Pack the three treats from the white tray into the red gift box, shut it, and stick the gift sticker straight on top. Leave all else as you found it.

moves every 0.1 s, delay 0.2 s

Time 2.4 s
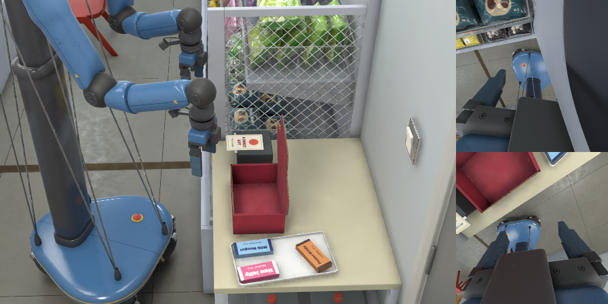C540 R485800595500600500467500406094e414761627 L473804695500600500467500406094e415771744

hold
R491498501499500497500 L496505499497500495500
R479494502498500494500 L489512498493499489500
R464490504496500490500 L480518498490498481500
R453486506495500487500 L475521498487498475500
R448484507495500486500 L480509500487499477500
R448484507495500486500 L492490502492500484500
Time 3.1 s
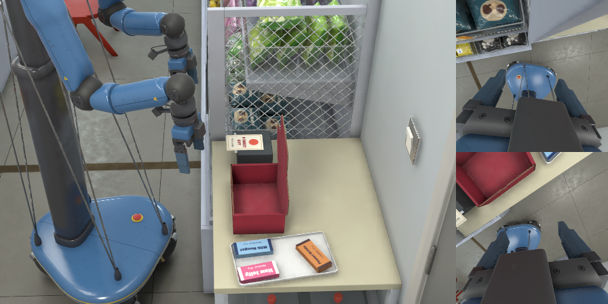C540 R471796596514599495467500406094e396768634 L466812694526596487468495405094e399768762

R455487505496500487500 L507472502499500493500
R465490503496500490500 L519458503504500501500
R479495501498500494500 L522456504506501504500
R492499499 L518462504506501504500
L511475502504500503500
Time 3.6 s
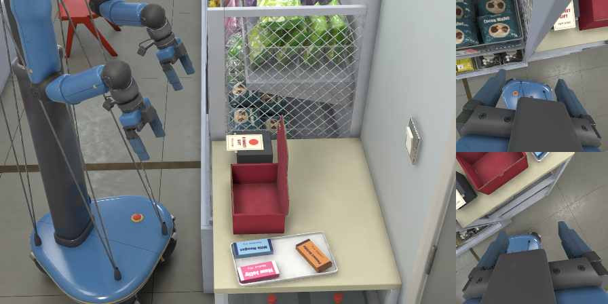C540 R449789599535593488467500406094e370770649 L469796696537591484467497406094e398768762

L504489501502500501500
R499499501
hold
hold
R500500500
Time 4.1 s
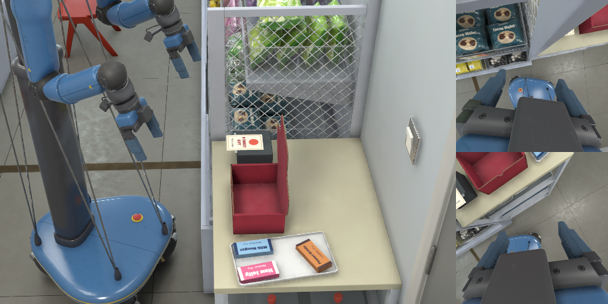C540 R448789599535593488467500406094e370770649 L472789697535593487467500406094e402770757

hold
L501500499
hold
hold
hold
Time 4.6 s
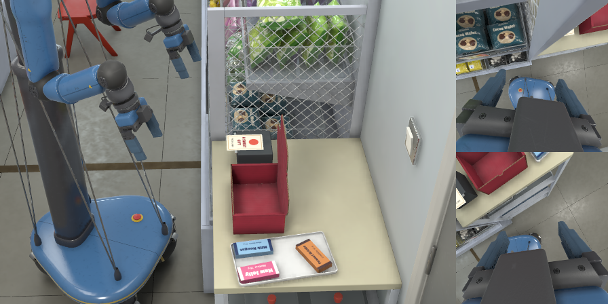C540 R448789599535593488467500406094e370770649 L472789696535593488467500406094e403770756

L500500500 B502497502
B506487506
B512475511
R501502495500500500500 B518464516
B522455520
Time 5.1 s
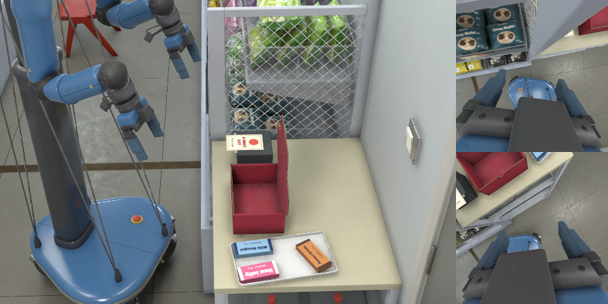C540 R450788596535593488468500405094e372770643 L473789694536593487468499405094e402770751

B525448523
B527446524
R500500500 B527447524
B525451523
B522457520
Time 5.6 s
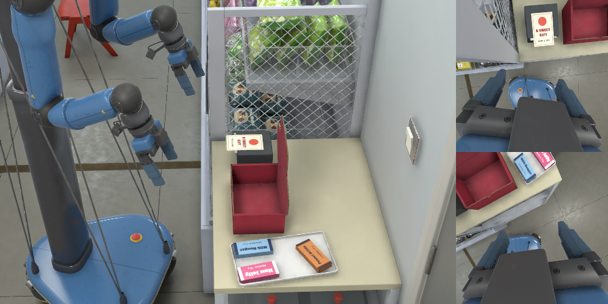C540 R464789570536593492477500403094e381770612 L478789669536593492477500403094e402770722

B518465516
B512475512
B506487506
B503494506
B507491516
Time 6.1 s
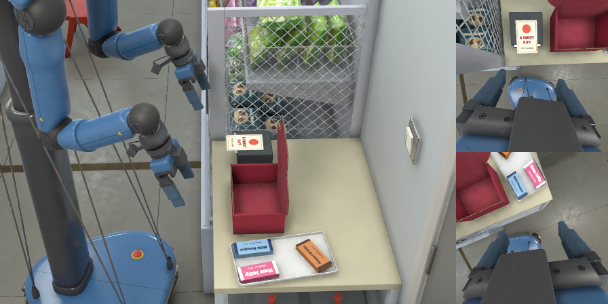C540 R474790555537593494482501402094e389770593 L483789655537593494482501402094e404770705

B516481532
B525470546
B532462557
B535458564
B536458566
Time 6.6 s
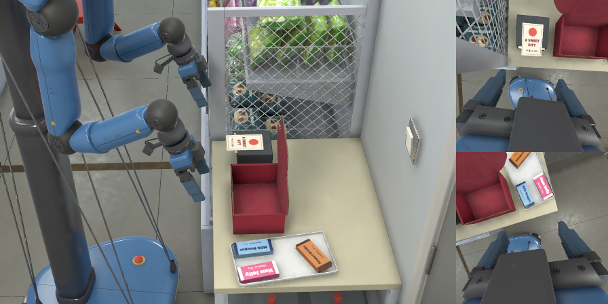C540 R492788558538593498496499400094e404770581 L487789658538593498496499400094e404770694

B534461562
B529467554
B522475543
B513485528
B505494511
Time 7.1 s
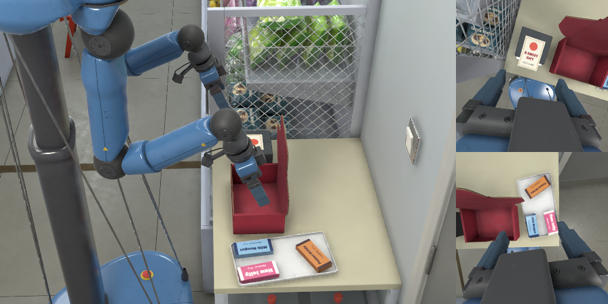C540 R526789559536593507518500402094e433770565 L499789656537593507518500402094e408770674

hold
hold
hold
hold
hold
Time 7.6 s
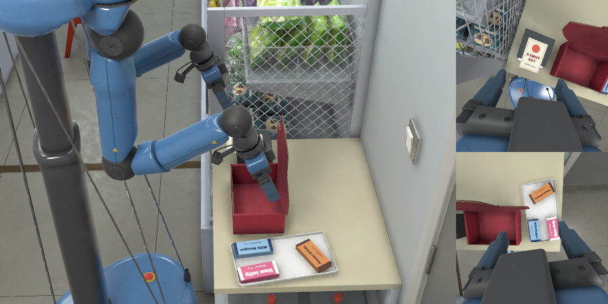C540 R527789561537593507519500402094e435770564 L498789657537593507519500402094e408770673

hold
hold
hold
hold
R496512496500500502462
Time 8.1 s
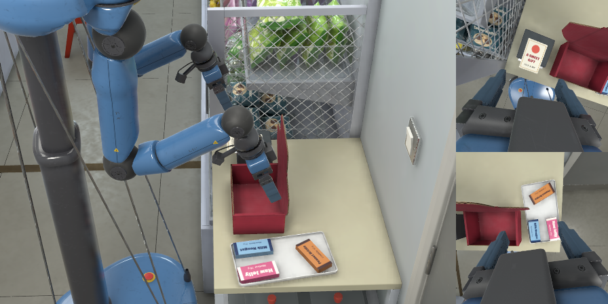C540 R528789561537593507519500402094e435770564 L499789657537593507519500402094e408770673

R495527491499501504500
R494539489498502506500
R492547489498502507500
R491549485499501507500
R490547481499501507500
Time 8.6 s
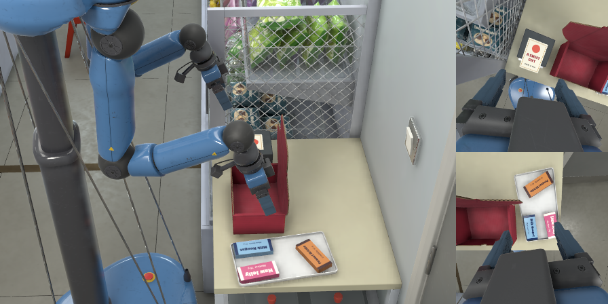C540 R525805556529596505517500402066e432770565 L499789657537593507519500402094e408770673

R491546484498502507500
R491546492498502507500
R492543509499501506500
R493538525499501505500
R494532526499501503500
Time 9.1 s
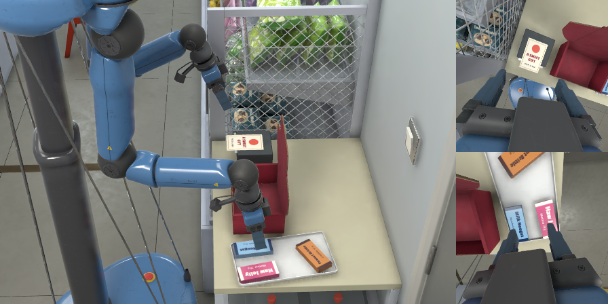C540 R520831552516599502515500401056e432770565 L499789657537593507519500402094e408770673

R496525519500501502500
R498514510
hold
R500500500
hold
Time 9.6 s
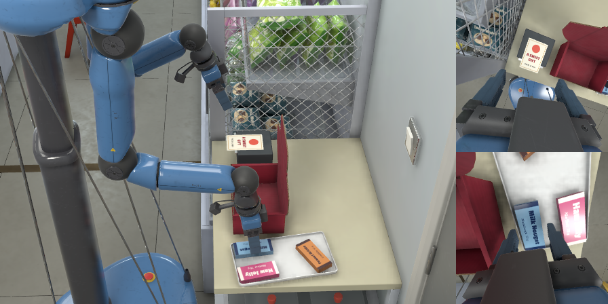C540 R518843561512599501514500401056e433770563 L499789657537593507519500402094e408770673

hold
R501502500
R502504500500499500500
R502504500
R502504500
R501505500
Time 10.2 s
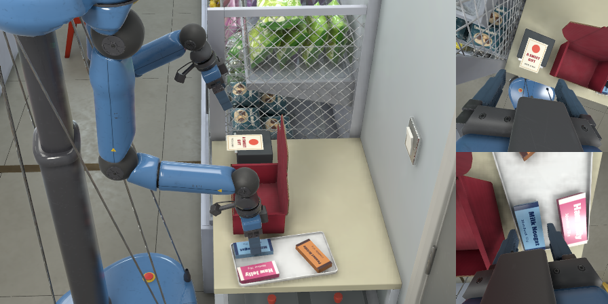C540 R519844561512599502515500401056e433770563 L499789657537593507519500402094e408770673

R500506500
R500505500
R501505500
R501505499500499500500
R500502497
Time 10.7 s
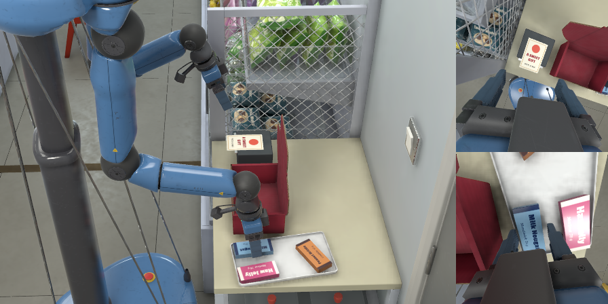C540 R519847561512599502515500401056e434770563 L499789657537593507519500402094e408770673

R500500495
R500500495
R501500495
R501500496
hold
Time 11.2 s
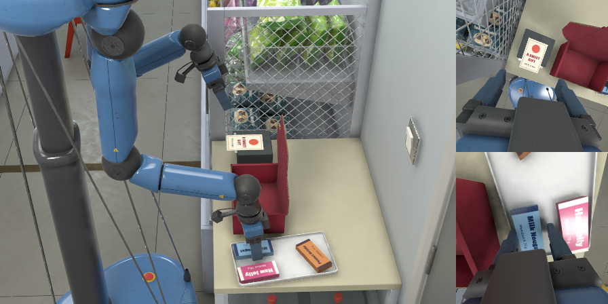C540 R519848559512599502516500401056e435770564 L499789657537593507519500402094e408770673

R500501500
R500503500
R500505500
R500504500
hold
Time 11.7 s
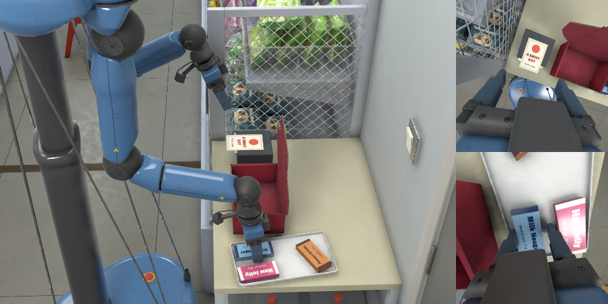C540 R520849558512599502515500401056e436770564 L499789657537593507519500402094e408770673

hold
R500500500500500500497
R500500500500500500496
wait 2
R500499500500500500497
hold
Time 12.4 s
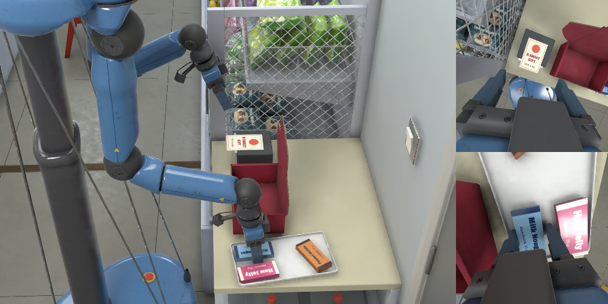C540 R520850558512599502515500401052e436770564 L499789657537593507519500402094e408770673

R499500500500500500497
hold
R500500500500500500497
hold
hold
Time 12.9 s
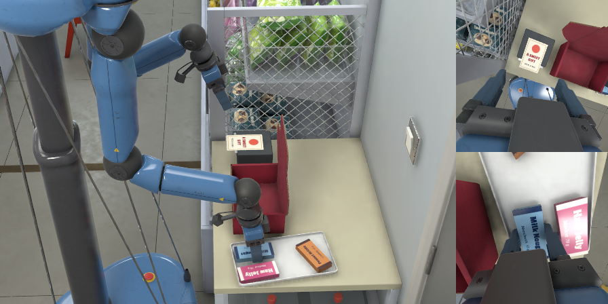C540 R520850558512599502515500401045e436770564 L499789657537593507519500402094e408770673

R500500500500500500496
R500500500500500500509
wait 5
R500485500
R499468502501501500500
R496456509501502500500
R493450519502503501500
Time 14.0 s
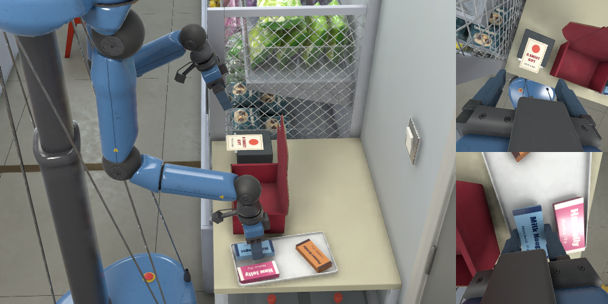C540 R520843558512599502515500401045e434770564 L499789657537593507519500402094e408770673

R492455532502503501500
R493464543502503500500
R493469549502503500500
R492470550502503501500
R489465545501502502500
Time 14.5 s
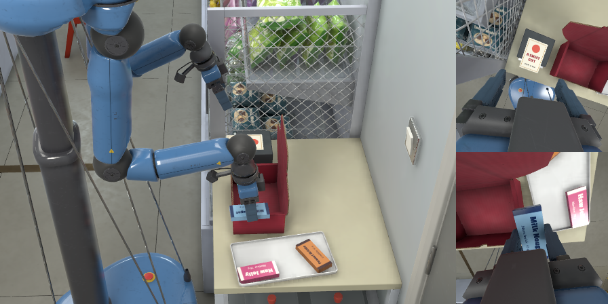C540 R516820577512599504509503400045e430770561 L499789657537593507519500402094e408770673

R487461541501502502500
R491470543501502502500
R497485546500502502500
R508510543499502501500
R518533536499502500500
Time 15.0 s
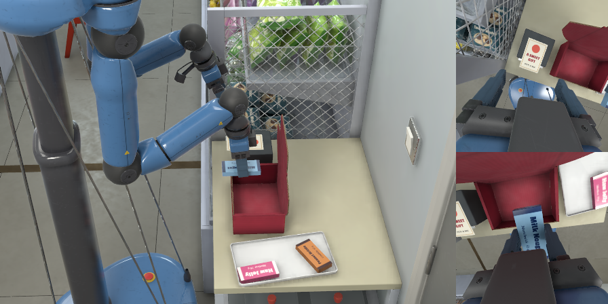C540 R511805601510599504505503400045e439771561 L499789657537593507519500402094e408770673

R522545530499501499500
R521548525499501498500
R517542518499501498500
R512533512
R507519507500500498500
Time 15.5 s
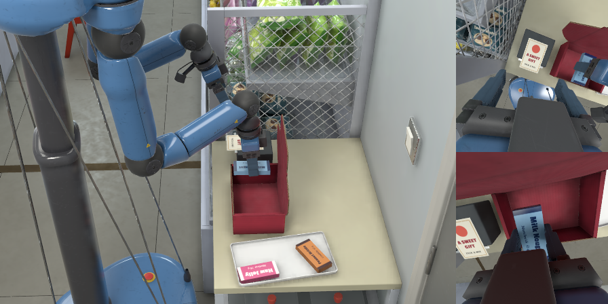C540 R521826616511599500502500400045e450770568 L499789657537593507519500402094e408770673

hold
hold
hold
hold
hold
hold
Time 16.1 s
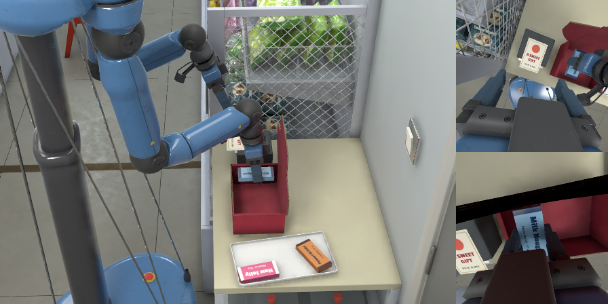C540 R523831618513599500502500400045e451770569 L499789657537593507519500402094e408770673

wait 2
R500508500500500501500
R500516500
R500522501
R500525502
R500523502
R500518502
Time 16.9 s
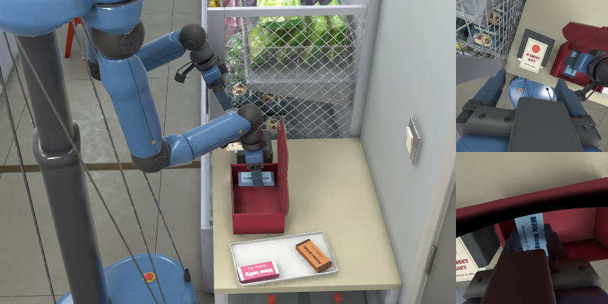C540 R523839618512599500502500400045e453770571 L499789657537593507519500402094e408770673

R500513502
R499510501
R499510500
R500509500500499500510
R500505500500499500504
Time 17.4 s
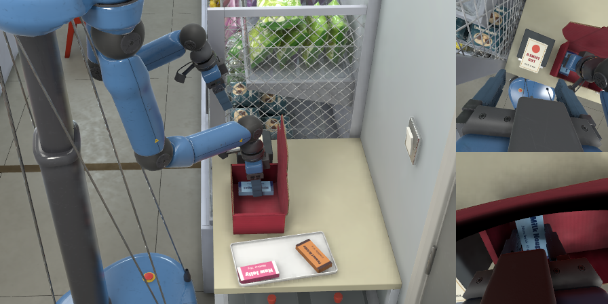C540 R523848619512599500502500400045e454770572 L499789657537593507519500402094e408770673

hold
hold
hold
hold
hold
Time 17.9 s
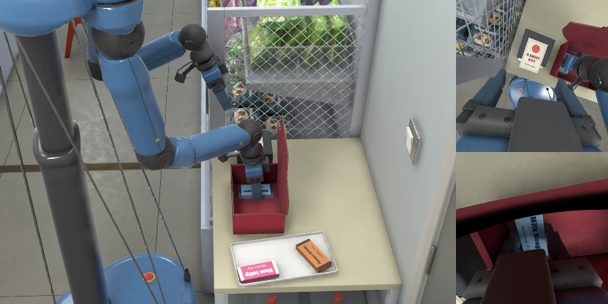C540 R523850619512599500503500400049e455769572 L499789657537593507519500402094e408770673

R499485498
R499469493500500500507
R496463477500499498500
R493464460500498497500
R492468450499498497500
R493472445499497497500
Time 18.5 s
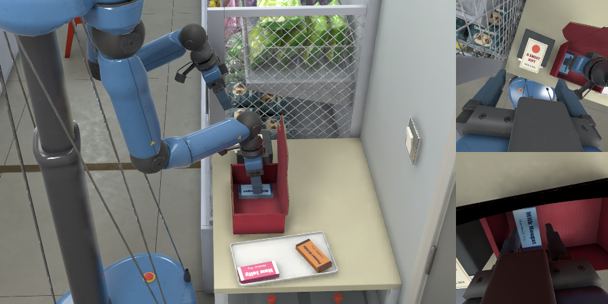C540 R521837612514599501504500400049e446771565 L499789657537593507519500402094e408770673

R498477443500496497500
R502483442500496497500
R505493441500496498500
R506502441501496498500
R504510440500496498500
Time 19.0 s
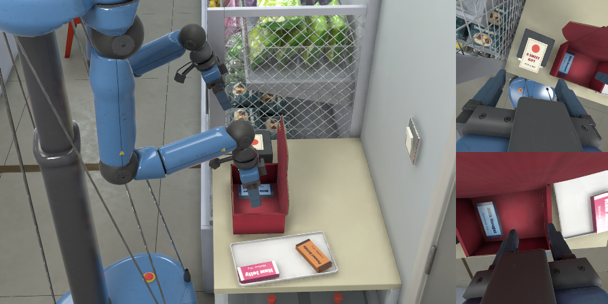C540 R520825581519598503511501401056e431770560 L499789657537593507519500402094e408770673

R502517440499496497500
R502524442499496497500
R502528447499496498500
R502529460499497499500
R502527474
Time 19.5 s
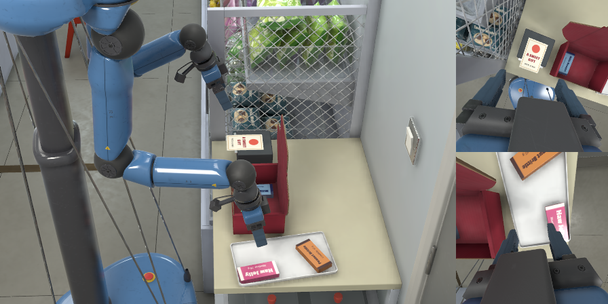C540 R522833550523597506519501402056e432770566 L499789657537593507519500402094e408770673

R501517487499500499500
R500506496
hold
hold
hold
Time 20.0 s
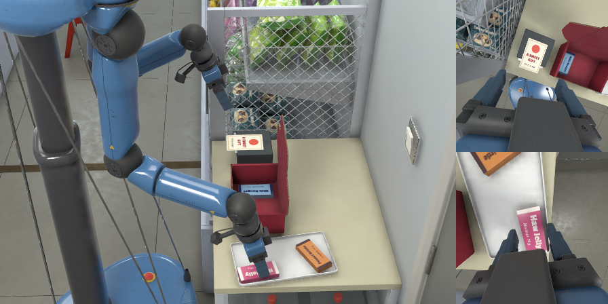C540 R523843540524597505521500402056e435770566 L499789657537593507519500402094e408770673

hold
R500501500500499500500
R500503501500498500500
R500505501500498500500
R500505501500498500500
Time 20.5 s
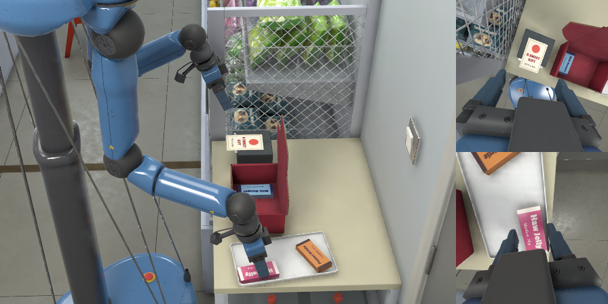C540 R522843540524597506522500403056e436770566 L499789657537593507519500402094e408770673

R500505500
R500505500
R500505500
R500505501
R499504502
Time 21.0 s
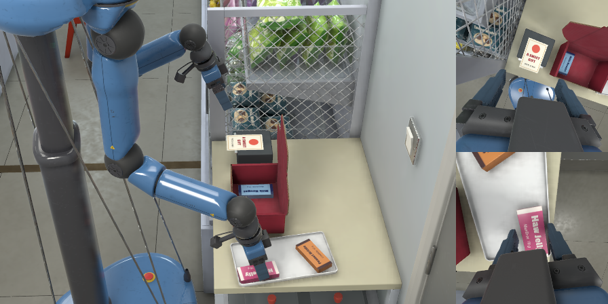C540 R522846541523597506524500403056e436770565 L499789657537593507519500402094e408770673

R499502504
R499500505
R499500505
R499500503
hold
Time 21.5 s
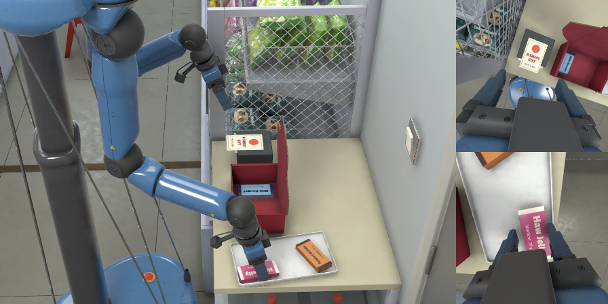C540 R522847543524597506524500403056e436770566 L499789657537593507519500402094e408770673

R499501500
R499504500
R500505501
R500504500
R500502500
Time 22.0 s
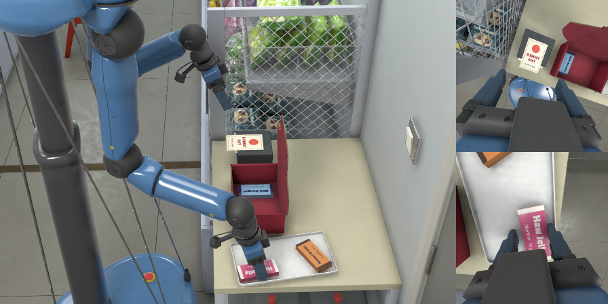C540 R522849543523597506524500403056e436770565 L499789657537593507519500402094e408770673

R500500500
hold
R500499500500500500497
R500500500500500500496
hold
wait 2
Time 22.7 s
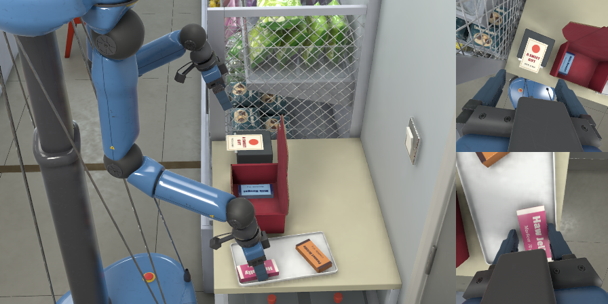C540 R522849543523597506524500403054e436770565 L499789657537593507519500402094e408770673

R500499500500500500497
hold
R500500500500500500497
hold
R500500500500500500497
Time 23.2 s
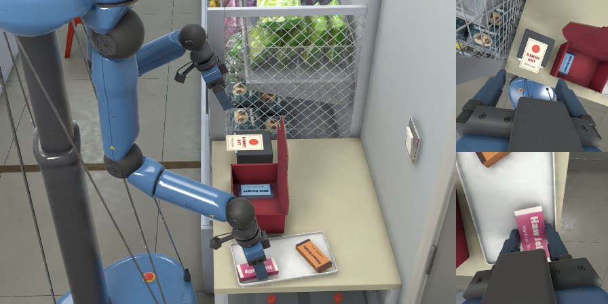C540 R522849543523597506524500403046e436770565 L499789657537593507519500402094e408770673

hold
hold
R500500500500500500496
R500500500500500500509
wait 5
R499485501
R499470505
R497462518500501501500
R495460532500503502500
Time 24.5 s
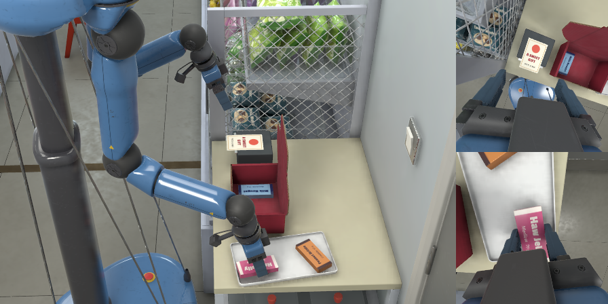C540 R522843544524597506524500403045e434770566 L499789657537593507519500402094e408770673

R493464543500505502500
R493469547500505501500
R492469547500504501500
R490467544501504501500
R487462539501504500500
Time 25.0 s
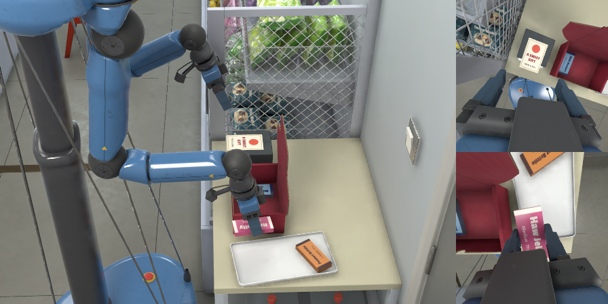C540 R518823566521598503516499401045e426769563 L499789657537593507519500402094e408770673

R486458535501504500500
R489464538501504501500
R496477542500504500500
R508505539500504500500
R518531534501503499500
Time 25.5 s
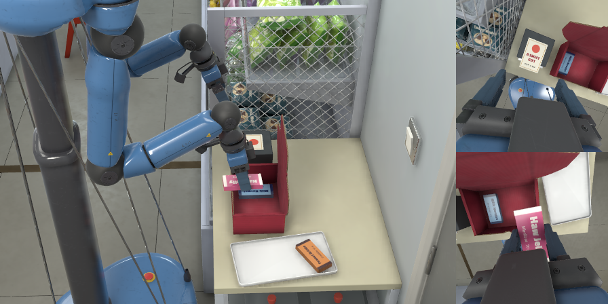C540 R512805587522598501509499400045e429769557 L499789657537593507519500402094e408770673

R522545527501502499500
R521548522501502498500
R517542516
R512532510500501499500
R506518505
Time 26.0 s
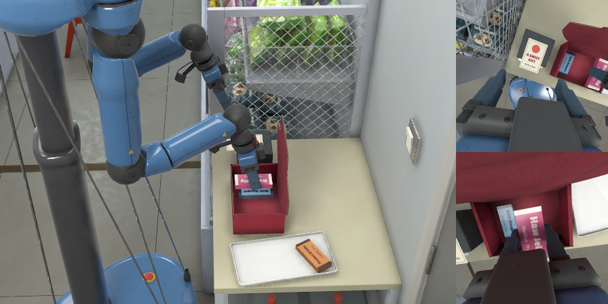C540 R522826602523597501504500400045e439771561 L499789657537593507519500402094e408770673

R502506502
hold
hold
R500508499
R501517499501501499500
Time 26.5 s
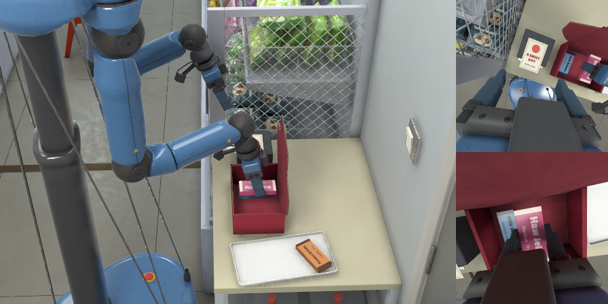C540 R524831603524597500503500400045e441771562 L499789657537593507519500402094e408770673

R501522500
R500524500
R500522500
R499518500
R499514500
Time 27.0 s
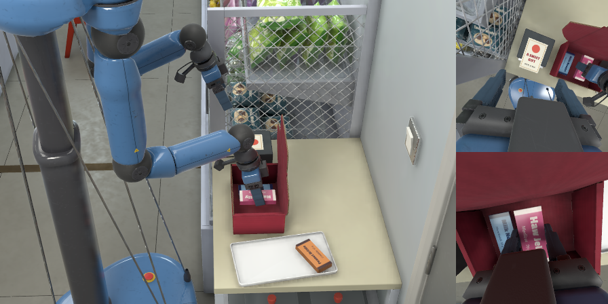C540 R524843603525597501503500400045e442771562 L499789657537593507519500402094e408770673

R500511501
R500509505
R500508508500500500510
R499505505500500500503
hold
